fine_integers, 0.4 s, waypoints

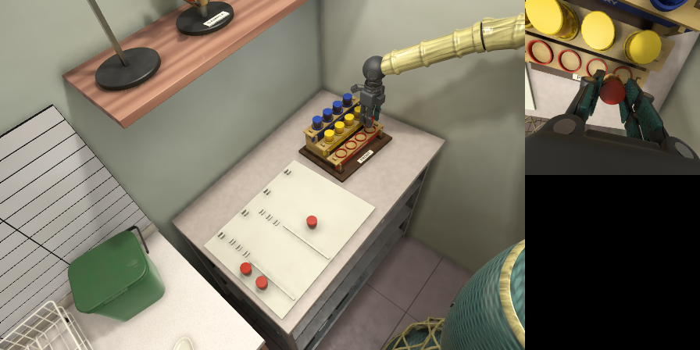R 740 -510 158, 0 1 -100, -14 -99 -1, 36. Base. Camera 274 438 1123, 51 -38 -77, -74 -65 -16
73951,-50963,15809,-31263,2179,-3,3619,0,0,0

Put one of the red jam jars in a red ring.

74248,-53106,13409,-31376,2275,-7,3332,6,1,-1
